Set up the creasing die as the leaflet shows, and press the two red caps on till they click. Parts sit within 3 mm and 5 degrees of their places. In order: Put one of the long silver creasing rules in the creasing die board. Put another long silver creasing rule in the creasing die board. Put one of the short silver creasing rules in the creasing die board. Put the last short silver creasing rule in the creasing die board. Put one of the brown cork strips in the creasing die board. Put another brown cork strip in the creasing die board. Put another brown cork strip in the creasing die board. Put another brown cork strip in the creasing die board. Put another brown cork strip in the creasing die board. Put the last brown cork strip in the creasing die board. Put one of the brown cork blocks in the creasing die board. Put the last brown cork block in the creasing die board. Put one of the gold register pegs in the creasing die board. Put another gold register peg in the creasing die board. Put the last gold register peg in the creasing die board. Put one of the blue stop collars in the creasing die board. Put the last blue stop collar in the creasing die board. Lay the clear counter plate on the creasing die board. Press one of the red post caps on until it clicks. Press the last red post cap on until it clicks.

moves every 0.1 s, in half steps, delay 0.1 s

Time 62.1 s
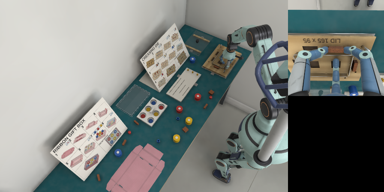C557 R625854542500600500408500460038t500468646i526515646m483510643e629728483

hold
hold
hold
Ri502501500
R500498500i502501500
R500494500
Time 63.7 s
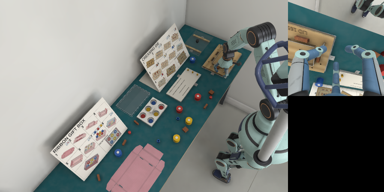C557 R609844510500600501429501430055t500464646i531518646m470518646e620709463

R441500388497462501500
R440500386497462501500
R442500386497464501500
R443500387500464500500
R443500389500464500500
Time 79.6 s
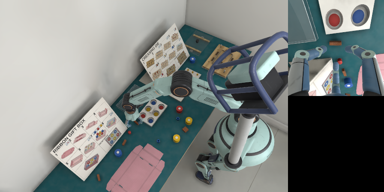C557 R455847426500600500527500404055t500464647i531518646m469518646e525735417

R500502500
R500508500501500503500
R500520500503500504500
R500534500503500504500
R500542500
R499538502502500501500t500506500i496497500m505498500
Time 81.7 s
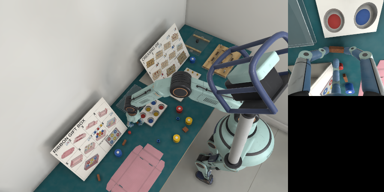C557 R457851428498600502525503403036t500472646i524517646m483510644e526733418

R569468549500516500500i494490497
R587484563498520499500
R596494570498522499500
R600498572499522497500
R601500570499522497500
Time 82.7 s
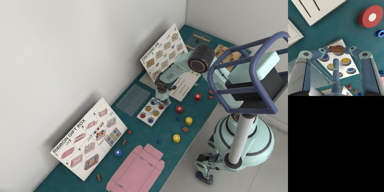C557 R508846464498600502485502401036t500471646i525516646m483510644e551711437

R602500573498524499500
R602500573500522500500i495490497
R600500572501522498500
R600500572501524498500
R600500572501524498500
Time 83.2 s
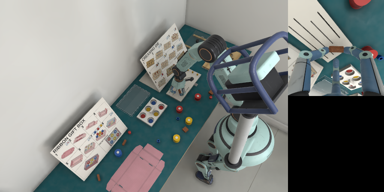C557 R535846484498600501464501407036t500471646i526516646m483510644e564708449

R601500570499522497500
R603502571499522497500
R602502573501524498500
R600500572501524498500
R600500572501522498500
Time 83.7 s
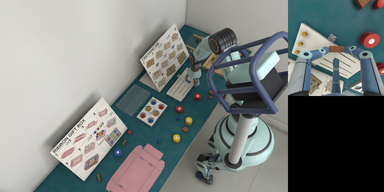C557 R563846503499600501444500417036t500471646i526515646m483510644e578709460

R600500572501522498500
R600500572501522498500
R602500573501524498500
R600502572501524498500
R602500573501522498500
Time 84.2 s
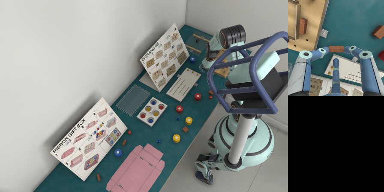C557 R590847523499600501428500431036t500471646i526515646m483510644e592714470

R602500573500522500500
R603500571500524500500
R601500570501524498500
R598500571501522498500
R597502569501522498500
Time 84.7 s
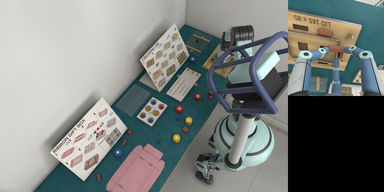C557 R618846543499600500415499448036t500471646i526515646m483510644e608724480

R591506563501520498500
R576510553500518500500
R550514537500512500500
R529516522501506498500
R511512510
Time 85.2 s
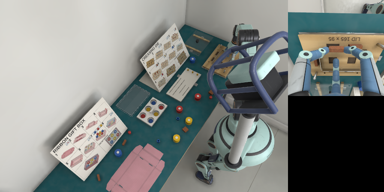C557 R636849555499600499408499460036t500471646i526515646m483510644e618737486

hold
hold
hold
hold
R500504500
R499506502501502498500
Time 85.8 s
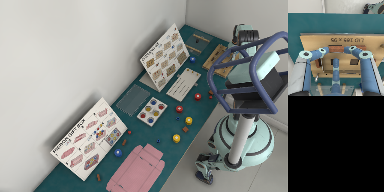C557 R636850555500600500408500460036t500471646i526515646m483510644e618738486

R498506504503502499500
R495504504503502499500
R496504503501500498500
R498506504501500498500
R499508502
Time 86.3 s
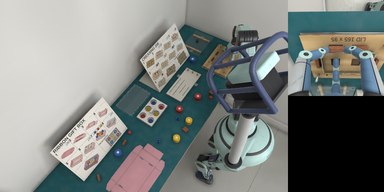C557 R635852556501600501408502461036t500471646i526515646m483510644e618738487

R500510500
R500510500
R500510500
R500508500
R500508500
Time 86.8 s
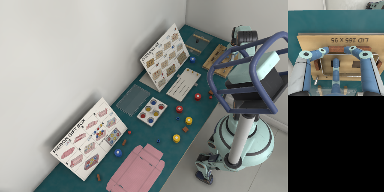C557 R635854556502600502408502461036t500471647i526515646m483510644e618740487

hold
hold
R500504500t500505498i495493498
R500502500t500502500i498498500
Rt500499500i501501500m499501500
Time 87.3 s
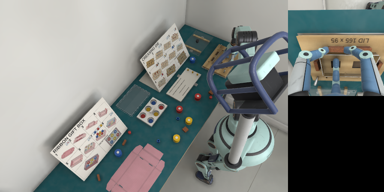C557 R635854556501600501408502461037t500470647i526515646m483510644e618740487

Rt500497500i503502500m497502500
Rt500496499i505502500m495503500
Ri504502500
Rt500498500i504502501
R500500500i504502501
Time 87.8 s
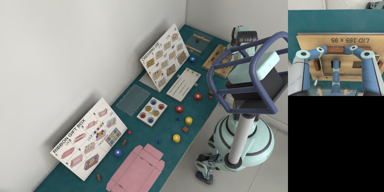C557 R635854556501600501408502461046t500466646i528517645m478513644e618740487

R498498499i504502501
R498494499i504502501
R500480500
R497466496t500499500i500500501m494503501
R487460486500502500500i499499500m493504502
R470462475500504500500m493504502
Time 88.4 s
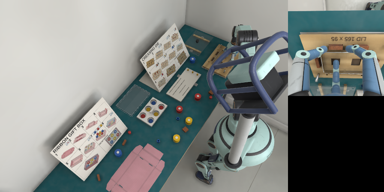C557 R635849555501600502408502461051t500465647i532519647m475514644e617735485

R446474456500506500500t500499500
R425488436498508499500m497501501
R409496424498510499500m498501501
R405500419499512502500
R403500418499512502500
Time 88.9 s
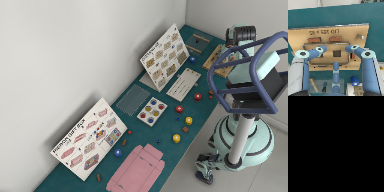C557 R616844540502600502405503468056t500464647i531518646m469518647e605720476

R403500418499512502500
R401500417497512501500
R403500418497512501500
R402500420499510502500
R401500417499510502500
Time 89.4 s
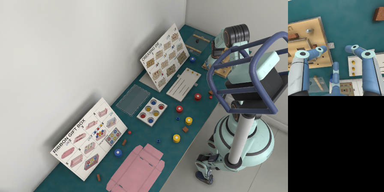C557 R590844518502600501402502480056t500464647i531518646m469518647e590710465

R401500417499512502500
R401500417499512502500
R403500418497512501500
R403500418497512501500
R401500417499512502500
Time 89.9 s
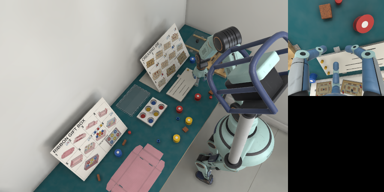C557 R563844495502600501400502491056t500464647i531518646m469518647e576705453

R400500419498512504500
R401500417498510504500
R401500417499510502500
R401500417499512502500
R401500417497512501500
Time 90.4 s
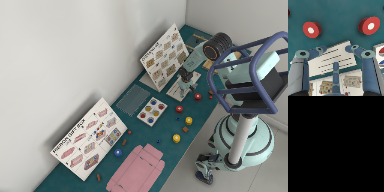C557 R537844472502600501400502501056t500464647i531518646m469518647e562704441

R400500419497512501500
R400502419498512504500
R400502419498512504500
R400500419499512502500
R399500416499510502500
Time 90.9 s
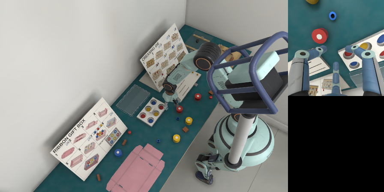C557 R510844450501600501401501513056t500464647i531518646m469518647e550708429

R399500416499510502500
R401500417497512501500
R400500419499512502500
R400500419499512502500
R401500417499512502500
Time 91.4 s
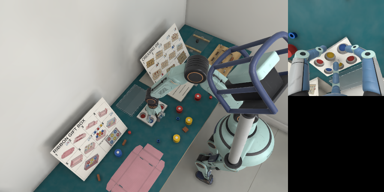C557 R483844427501600501403501524056t500464647i531518646m469518647e537717417

R403500418498512504500
R403500418498510504500
R403500418499510502500
R404502421499512502500
R413506428499510502500
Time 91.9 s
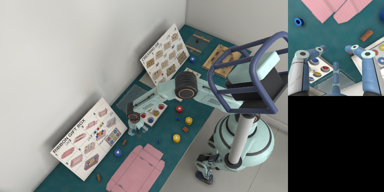C557 R456844405501600500406501534056t500464647i531518646m469518647e525732405

R428510438499508502500
R450512458499506502500
R472514476499504502500
R487510491
hold
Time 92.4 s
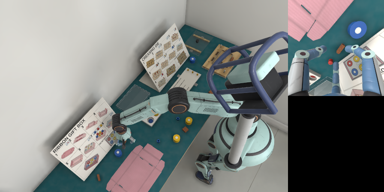C557 R442847392501600500408501540056t500464647i531518646m469518647e519746399

R500500500
hold
hold
hold
R500502500
hold
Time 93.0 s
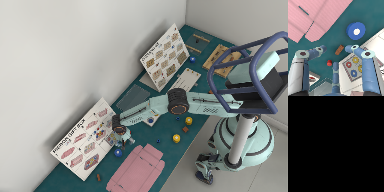C557 R442847392500600500408500540056t500464647i531518646m469518647e519746399

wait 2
R500502500
R500506500500502500500
R500520500500504500500
R502534501500504500500
R500542500
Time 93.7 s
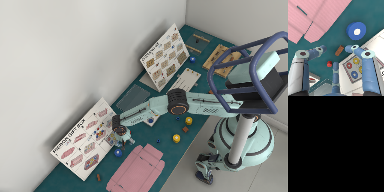C557 R442851392500600500409500541056t500464647i531518646m469518647e518748399

R499538502t500506500i495497500m506497500
R500526500t500512500i490494500m511494500
R500512500t500512500i490494500
Rt500502499i497498499m504498498
Rt500501498i493497497m507497496
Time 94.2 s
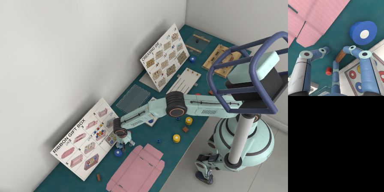C557 R442857393500600500409500542040t500475647i526514647m474514648e517752399

Rm508497496
hold
R500500500
hold
hold
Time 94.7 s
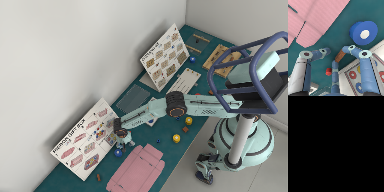C557 R442858392500600500409500542039t500475645i526512646m474512646e517752399

hold
hold
R500498500
R500492500
R503478504
R509462509
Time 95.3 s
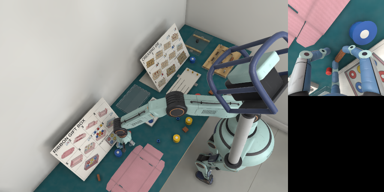C557 R442856393500600500409500542039t500475645i526512646m475512646e518750399

R526454525
R545456544500502500500
R565470565500504500500
R579486582
R589496589501502498500
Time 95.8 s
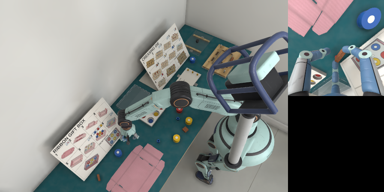C557 R454847404499600500410499543039t500475645i526512646m475512646e526731407

R591498590501504498500
R592500593
R590500592501504498500
R591500590
R591500590501504498500
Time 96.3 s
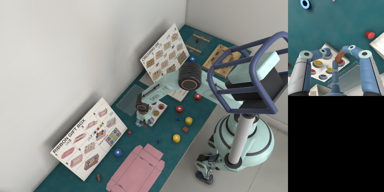C557 R478846429499600500411499546039t500475645i526512646m475512646e537718421

R591500590
R590500592501502498500
R588500591501504498500
R589500589
R591500590501504498500
